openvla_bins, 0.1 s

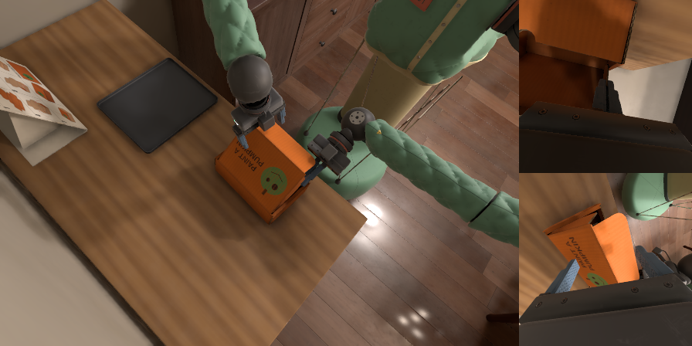R 8 -106 797, 13 35 93, 81 -58 11, 103. L 117 21 841, -69 72 3, 70 68 -23, 2. Base. Camera 866, 11 -42 -90

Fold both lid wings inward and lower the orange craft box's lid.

129 134 131 138 126 119 247 128 128 128 128 128 128 0 128 128 128
